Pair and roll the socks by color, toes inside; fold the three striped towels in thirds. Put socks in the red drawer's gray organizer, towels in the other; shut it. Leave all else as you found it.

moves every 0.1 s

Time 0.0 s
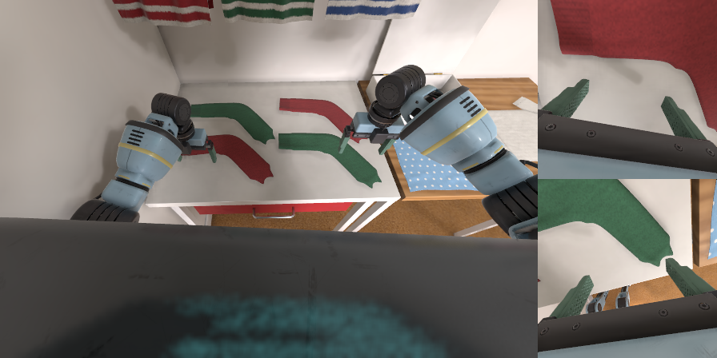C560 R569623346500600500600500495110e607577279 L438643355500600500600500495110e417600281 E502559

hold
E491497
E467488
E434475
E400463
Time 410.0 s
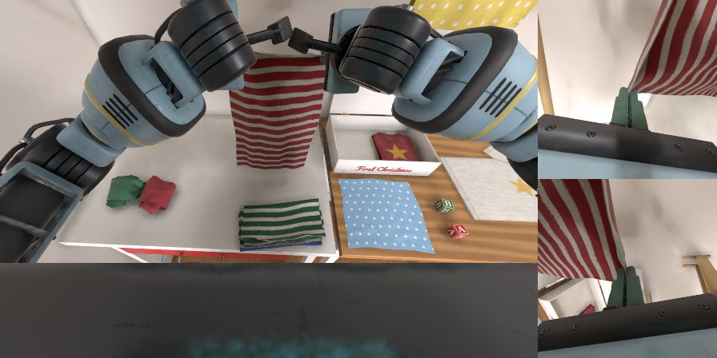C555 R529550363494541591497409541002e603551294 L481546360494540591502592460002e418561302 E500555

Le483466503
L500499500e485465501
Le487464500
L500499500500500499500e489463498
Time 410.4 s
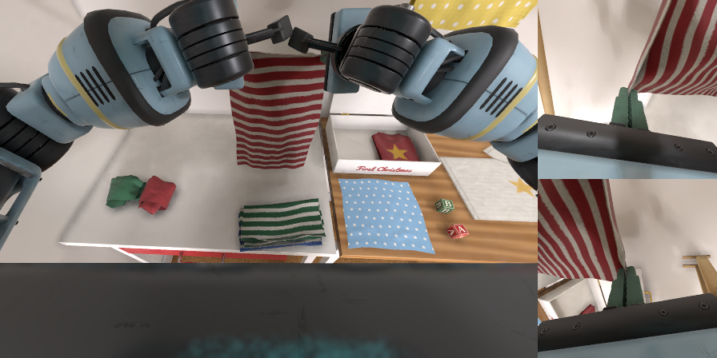C555 R529550363494541591497409541002e603551294 L481546360494540591502591460002e411545303 E500555

L500500500e491464497
Le493462496
Le496463495
L500499500e498463494
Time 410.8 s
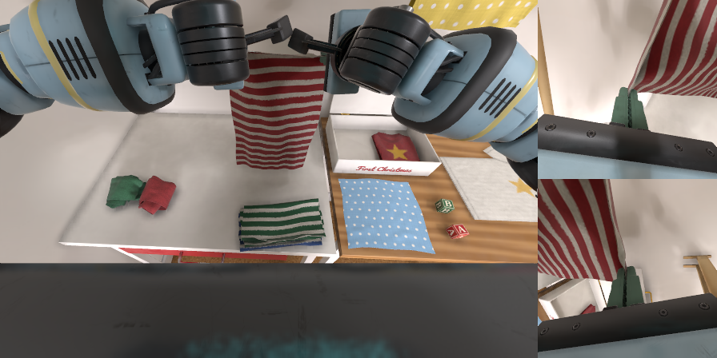C555 R529550363494541591497409541002e603552294 L481546360494540591503591460002e408530302 E500555

Le499461492
Le502462491
R503504499499500500500 L504504499498500500500e505473494
R509513497495500500500 L509514497495500500500e509493501
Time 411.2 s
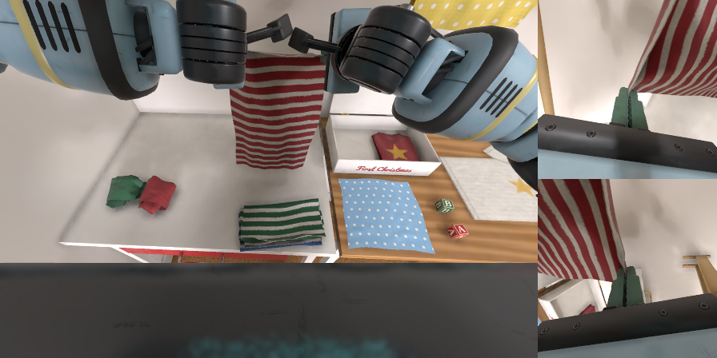C555 R529550363494541591497409541002e603552294 L481546360494541591503591459002e409515298 E500555

R510520492493500500500 L510521492493500500500e508506505
R506521486492500499500 L506522486492500499500e502506503
R502521481492500499500 L502521481491500499500
R500520479492500499500 L501520479492500499500
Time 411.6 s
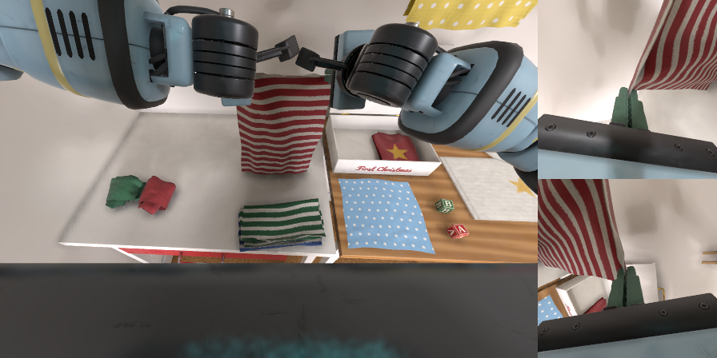C555 R532558358495550587497413550002e606554291 L484554355494550586503587450002e411517300 E500555

R501521480491500499500 L502521480492500499500
R502520482492500499500 L502520482492500500500
R502519482493500500500 L501519482493500500500
R501519481493500500500 L501519481493500499500
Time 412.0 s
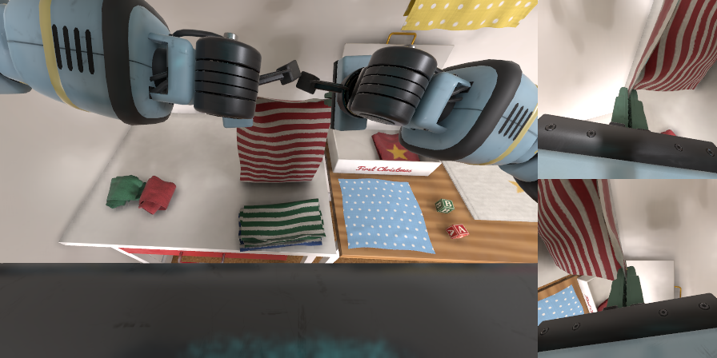C555 R532568349495560580496420560002e608557290 L485564346495560579504580440002e411520301 E500555

R501518481493500499500 L501519481493500499500
R501519482493500499500 L501519482493500500500
R501519482493500500500 L502519482493500500500
R501519482493500500500 L502519482493500499500
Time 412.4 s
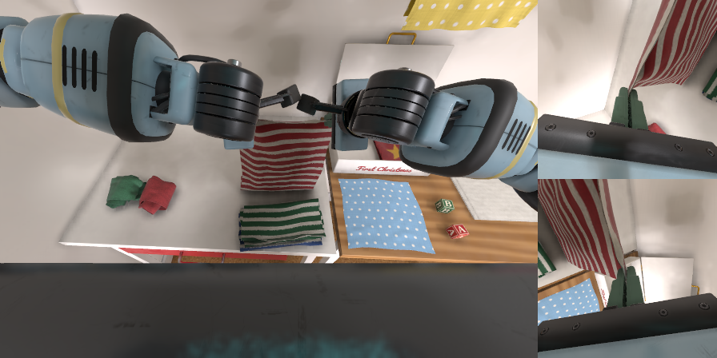C555 R533575342495567574496426567002e609560289 L485571339495567574504574433002e412524302 E500555

R502518482493500499500 L502519481493500499500e502506502
R502518481493500499500e503504497 L501519481493500500500e502505502
R501519481493500499500e503504496 L501518481493500500500e502507502
R501518482493500500500 L501518481493500500500e502509502
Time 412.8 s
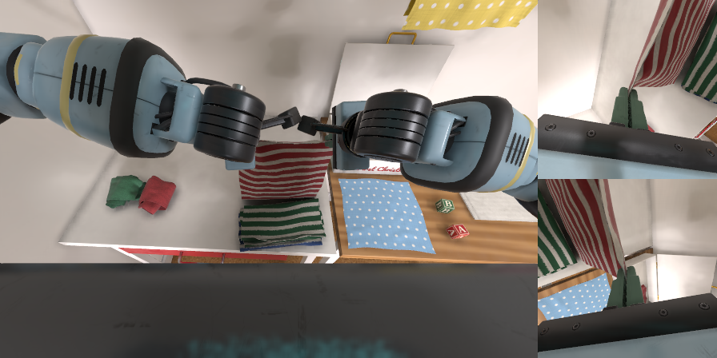C555 R533582334496574567495433574002e610562287 L485579331495574567505567426002e413527302 E500555

R501519481493500500500 L501520481493500499500e502510502
R501519481493500499500 L502520481493500499500
R501518481492500499500 L502518481492500499500
R501519480490500499500 L501519480490500499500
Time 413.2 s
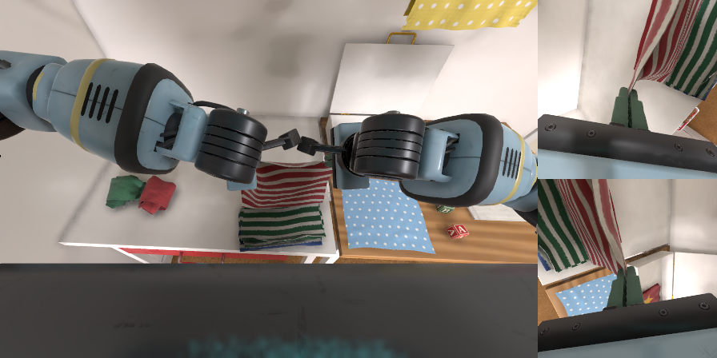C555 R534591324496582557495442582002e610566285 L486588321496582557506557418002e413531303 E500555

R502520480489500499500 L501520480489500499500
R501519480489500499500 L501520479489500499500
R501519479488500499500 L502520479489500499500
R501519479488500499500 L502520479488500499500
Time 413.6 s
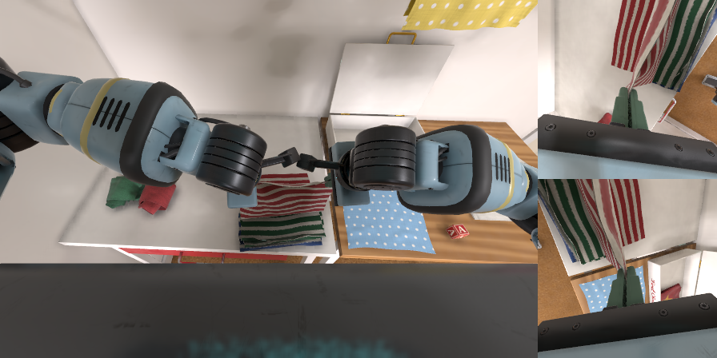C555 R534600315497590543494457590002e610569284 L486596312497590544506544410002e413537304 E500555

R502520479488500499500 L502520479488500499500
R502520479489500499500 L501519480489500499500
R501519479489500499500 L501519479489500499500
R501518479488500500500 L501519479488500499500
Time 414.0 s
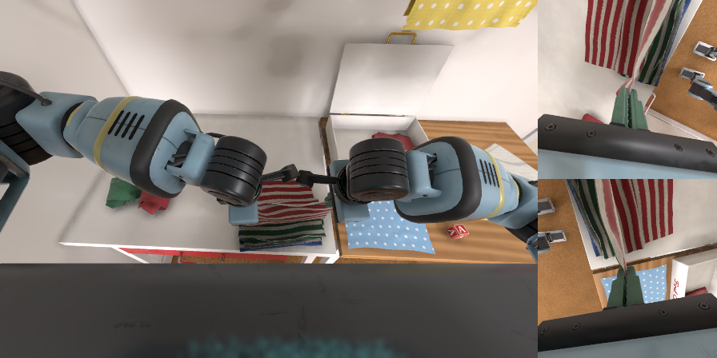C555 R535608306499596528494472596002e610573282 L487605303498596528507528404002e413543304 E500555

R501518479488500500500 L502519479488500499500
R502519479489500499500 L502519479489500499500
R502519479489500499500 L502519479489500499500
R502518480488500499500 L501519479489500499500
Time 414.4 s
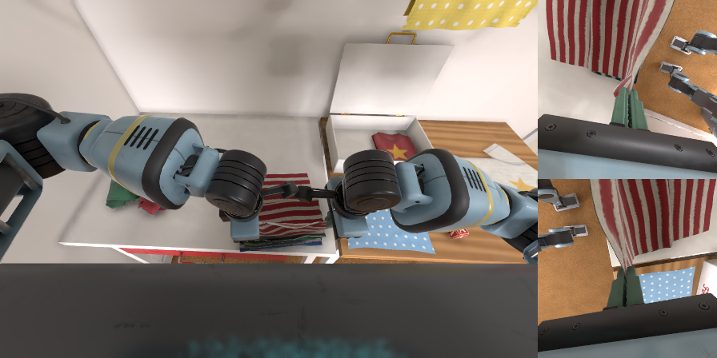C555 R535616297499599511493489599002e611577279 L488613294500599511507511401002e413550303 E500555

R501513485491500499500 L501514484491500500500
R500506493 L500506493
L500501499
hold
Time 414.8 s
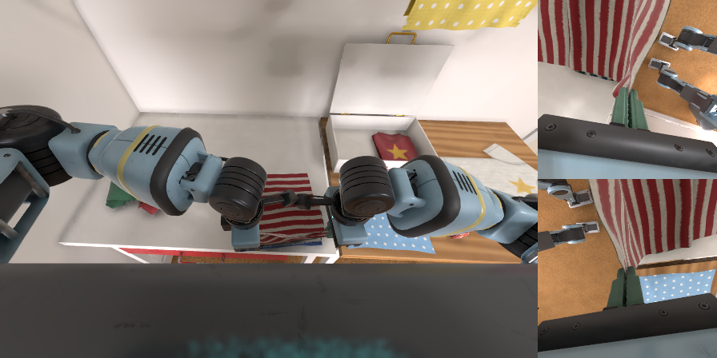C555 R535620293500600503493497600002e611579278 L488617290499600503507503400002e413554303 E500555

hold
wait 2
R499500501
hold
hold
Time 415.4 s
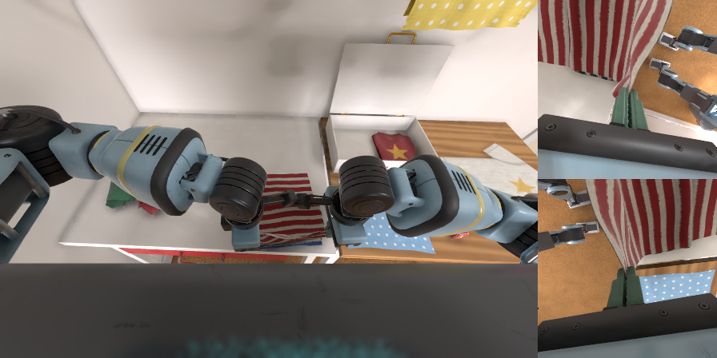C555 R535620294500600503493497600002e610579278 L488617290499600503507503400002e413554303 E500555

hold
R500503504494500500500 L499504506494500499500
R499507509489500500500 L499509512489500499500
R498510513489500499500 L499512514489500499500
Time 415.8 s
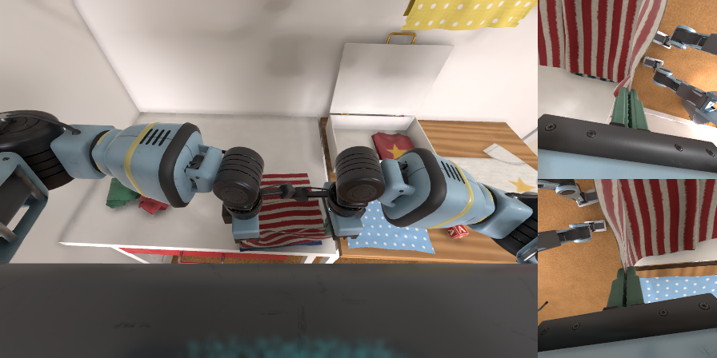C555 R535622296500600493493507600002e609579279 L488619293500600493507493400002e412555302 E500555

R499511513491500499500 L499513514492500499500
R500512512493500500500 L498513513493500499500
R499512512493500500500 L498513512493500499500
R499512512493500499500 L499513512493500499500
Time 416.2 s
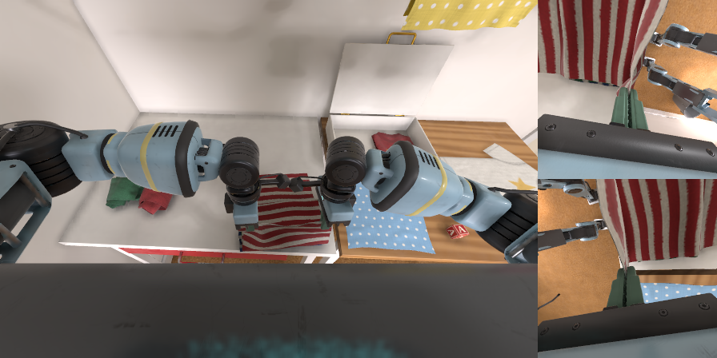C555 R535627301501598482494518598002e606580281 L487625299501598482507482402002e411559301 E500555

R499511512493500499500 L499514513493500500500
R499511512494500500500 L499513513494500500500
R499512512494500500500 L499512513494500499500
R499512512494500500500 L499512512494500499500
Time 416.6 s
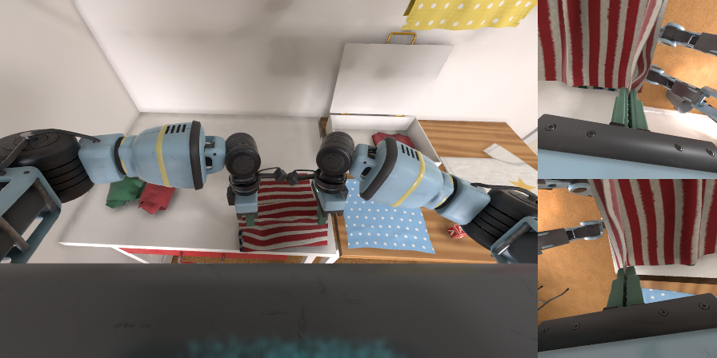C555 R534632306502596474493527596002e601581283 L487630304502596474506473404002e412562300 E500555

R499512512493500499500 L499513512493500500500
R499512512493500499500 L499513512494500500500
R499512512494500500500 L499512513494500499500
R499511512494500500500 L499512513494500499500
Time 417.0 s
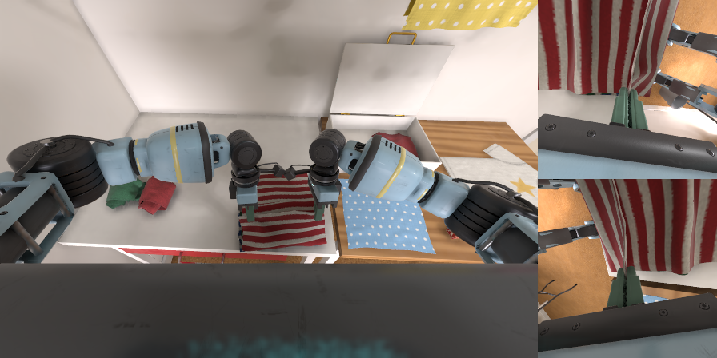C555 R534637311502593464494536593002e596582286 L487635309503593464506464407002e416566300 E500555

R499511512494500500500 L498513512494500500500
R499512512494500499500 L498512512494500500500
R499512512494500499500 L499512512494500500500
R499512512494500500500 L499512512493500500500
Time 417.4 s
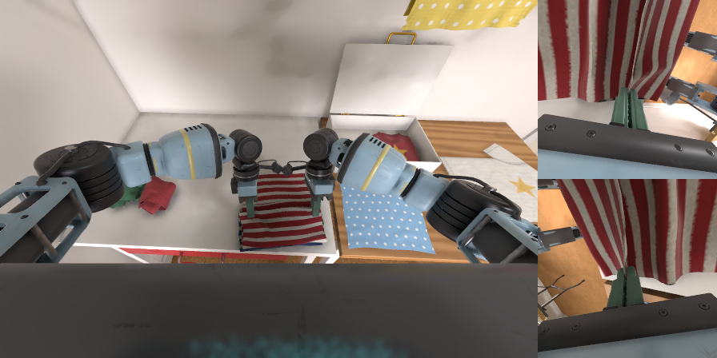C555 R534642317503589454494546589002e589583289 L486641315503589454506454411002e422570300 E500555

R499511511494500500500 L499511511494500499500
R499506507 L500507507
L500503502499500500500
R500500500500500500500
